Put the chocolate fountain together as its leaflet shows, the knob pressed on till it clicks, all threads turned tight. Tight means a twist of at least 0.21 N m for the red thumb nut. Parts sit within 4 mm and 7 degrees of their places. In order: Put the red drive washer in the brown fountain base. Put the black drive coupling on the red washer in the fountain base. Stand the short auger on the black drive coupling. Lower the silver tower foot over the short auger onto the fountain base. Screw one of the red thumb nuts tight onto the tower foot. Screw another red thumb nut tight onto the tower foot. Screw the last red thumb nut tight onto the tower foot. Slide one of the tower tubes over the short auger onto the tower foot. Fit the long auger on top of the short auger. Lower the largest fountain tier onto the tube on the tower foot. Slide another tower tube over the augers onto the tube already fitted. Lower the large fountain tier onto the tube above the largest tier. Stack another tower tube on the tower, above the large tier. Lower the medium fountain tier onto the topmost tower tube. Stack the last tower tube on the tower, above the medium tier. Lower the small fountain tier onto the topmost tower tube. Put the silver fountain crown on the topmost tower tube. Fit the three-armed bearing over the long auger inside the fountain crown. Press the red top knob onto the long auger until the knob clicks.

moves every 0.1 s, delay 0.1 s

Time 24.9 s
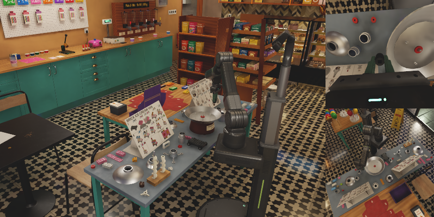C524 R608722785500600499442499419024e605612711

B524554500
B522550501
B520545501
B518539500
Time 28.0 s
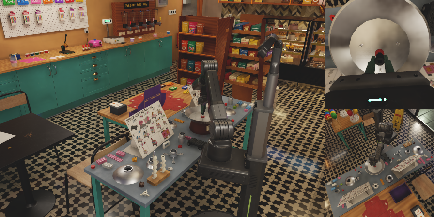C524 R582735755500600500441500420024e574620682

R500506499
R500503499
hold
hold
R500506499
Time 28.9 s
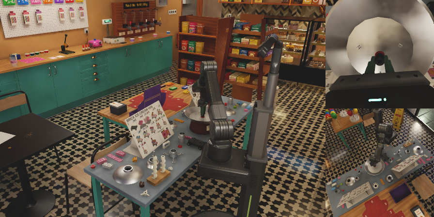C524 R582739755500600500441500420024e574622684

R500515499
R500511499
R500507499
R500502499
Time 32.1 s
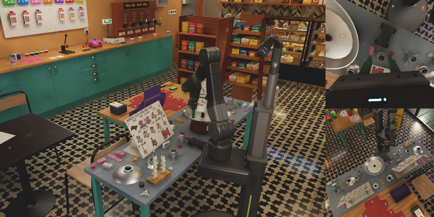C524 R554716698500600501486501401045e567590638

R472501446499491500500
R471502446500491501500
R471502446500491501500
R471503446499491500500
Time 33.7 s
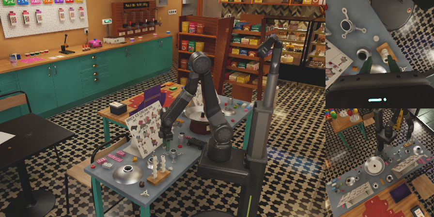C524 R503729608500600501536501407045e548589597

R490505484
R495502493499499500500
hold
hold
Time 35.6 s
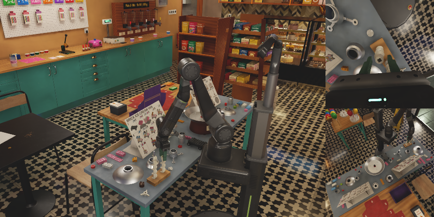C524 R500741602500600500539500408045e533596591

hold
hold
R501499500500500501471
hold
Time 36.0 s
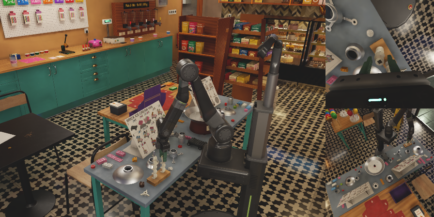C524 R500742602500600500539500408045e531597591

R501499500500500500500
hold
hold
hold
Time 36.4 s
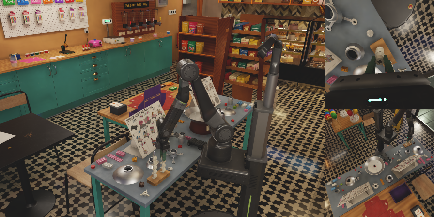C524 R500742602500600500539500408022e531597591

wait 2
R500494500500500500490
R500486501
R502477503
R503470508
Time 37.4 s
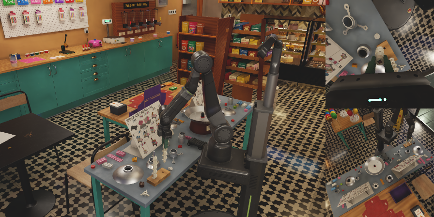C524 R505722615500600500539500408022e555586600

R523474550
R524476551
R526479551
R527481552
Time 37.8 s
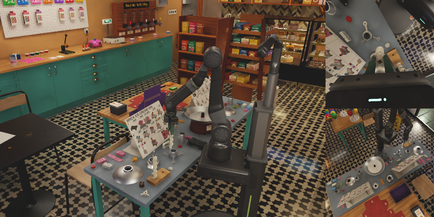C524 R515711637500600500539500408022e568583606

R527482552501499499500
R527483552
R528485552
R528486553
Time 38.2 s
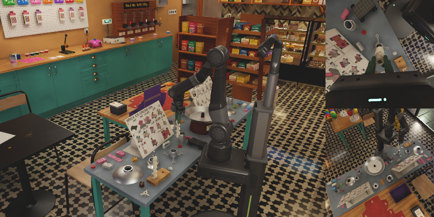C524 R526704657500600500540500408022e573583608

R528487553
R528488553
R528489553
R529490553
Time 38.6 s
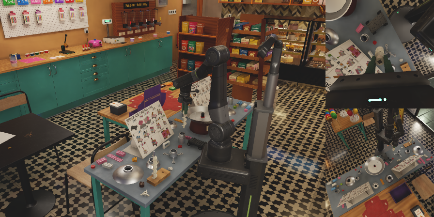C524 R539698680500600500540500408022e573583614

R529491553
R529492553
R529493553
R529494554
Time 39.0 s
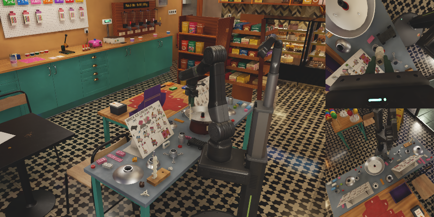C524 R552694703500600500540500408022e572586625

R529496553500499500500
R530497553
R530498552
R530500551
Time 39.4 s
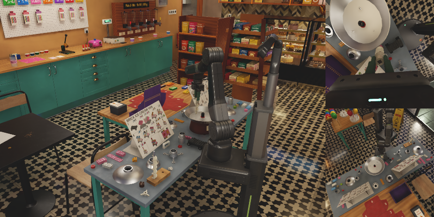C524 R565693727500600500540500409022e572591642

R529504551
R528508550
R524515542
R519519531501500501500
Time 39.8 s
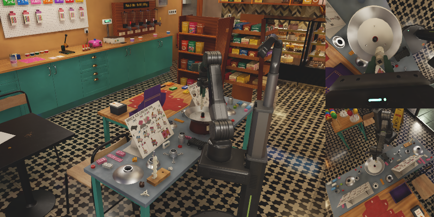C524 R578695749500600500540499409022e575601661

R510518516
R503514504
R500507498
hold
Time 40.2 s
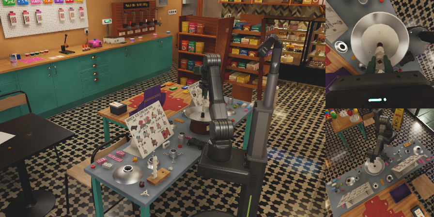C524 R582703755499600500541500409022e577607670

R500499499
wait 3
R500499498
R499499497
hold
hold
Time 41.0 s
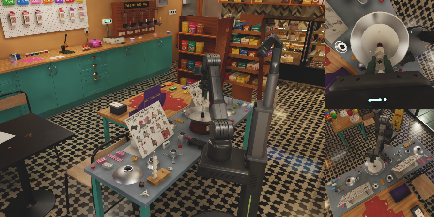C524 R582703755499600500540501409022e577607670

R500499499
hold
R500501499
R500506499
R500509499
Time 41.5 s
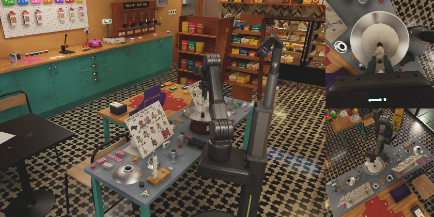C524 R582704755499600500540501409022e576607670

R500510499
R500508499
hold
hold
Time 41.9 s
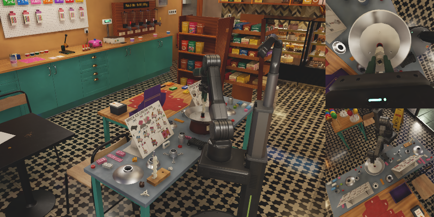C524 R582708755499600500540501409022e576608671

hold
R500504499
R500508499
R500506499
hold
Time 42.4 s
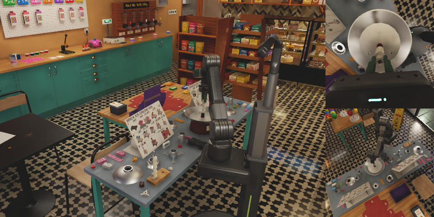C524 R582710755499600500540501409022e576609672

hold
R500500499500500500517
hold
hold
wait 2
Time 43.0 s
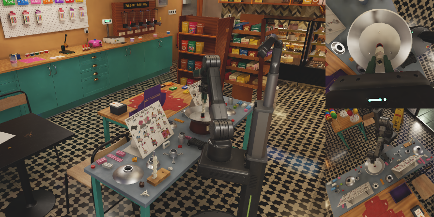C524 R582710755499600500541500409037e576609672

hold
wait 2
R500492498
R499484497500499499540
R496474491502496496540
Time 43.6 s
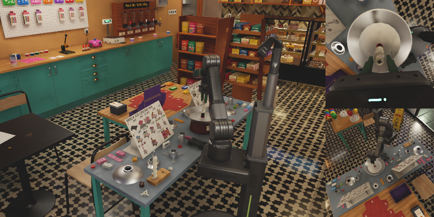C524 R582709755499600500540500409039e576609672

R490468482504492493540
R481476467506487490540
R474490454508483487537
R470501448508484487500
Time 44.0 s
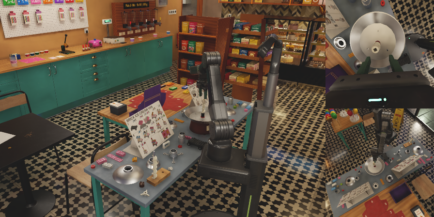C524 R577698747509599506551501414065e573600660

R470508447508486489500
R471513448508487491500
R472516448508488492500
R472519449508488493500
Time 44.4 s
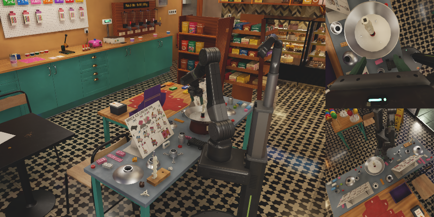C524 R562702722524594524571500430080e566590636

R472521450507489494500
R472523450507489494500
R472524450508489495500
R473526451508489495500
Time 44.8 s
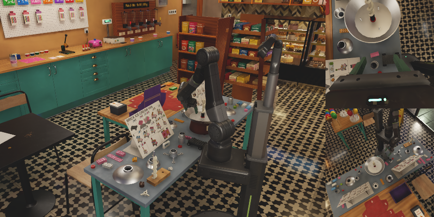C524 R549711700528587540582500443080e560588628

R473528452508489495500
R473530453509489496500
R474531454509489496500
R474533455509489496500
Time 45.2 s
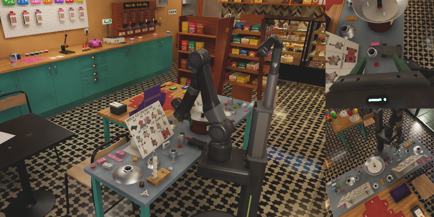C524 R537724679526578556591500458080e542594626

R474534456510489497500
R475535457510489497500
R476535458510489497500
R478533462510489498500
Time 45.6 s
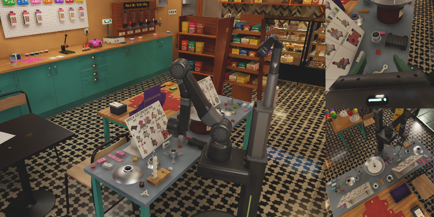C524 R526739660519567571597499474080e512612614

R481529467509490499500
R487521477506493500500
R493512487503496500500
R498505495
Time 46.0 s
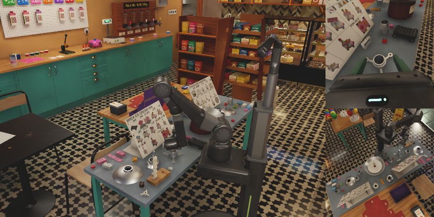C524 R518750647510558581599500487080e497627598

hold
R501500500500500500500
hold
R501500501
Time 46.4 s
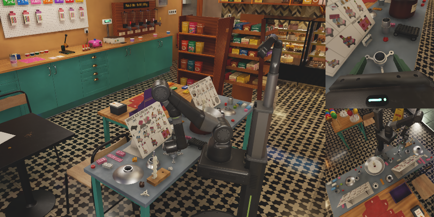C524 R517751646510558581599500488080e497628598

R501502505
R501506509
R502512515
R503518518501500500500
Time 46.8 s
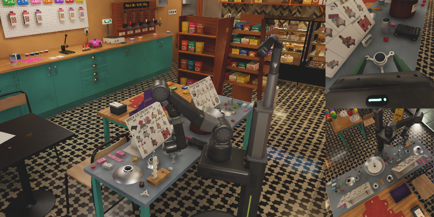C524 R517752648510558581599500488080e496630601

R503522514
R501522508
R501518504
R502513502
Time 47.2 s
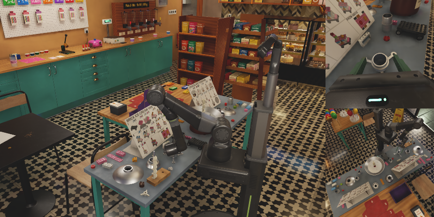C524 R518762654510557582599499488080e489643612

R501506501
hold
hold
hold
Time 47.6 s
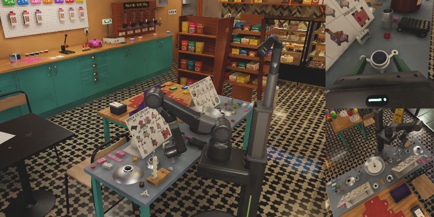C524 R518765655510557582599500488080e488645613

hold
R501500501
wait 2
R502499500
hold
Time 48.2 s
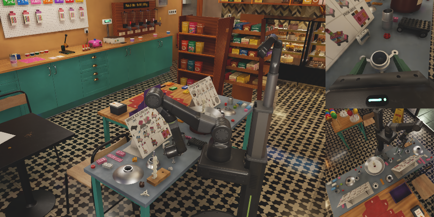C524 R518765655510557582599500488080e488645614

hold
R500500500500500500460
R500500500500500500460
R501499500500500500460
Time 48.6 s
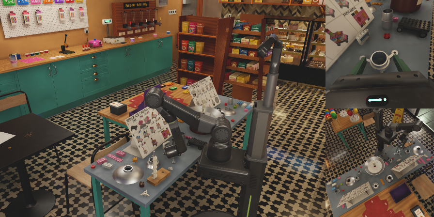C524 R518765655510557582599500488065e488645614

R501499500500500501460
R501499500500500501490
R501500500500500500490
R501500500500500500490
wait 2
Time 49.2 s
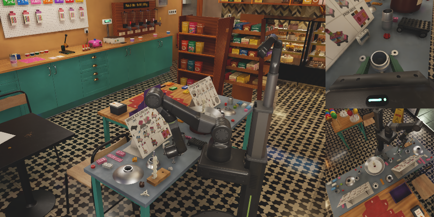C524 R518765655510557582599500488055e488645614

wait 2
R501492500
R501483500
R504469505
R508457512501501500500
R512448520
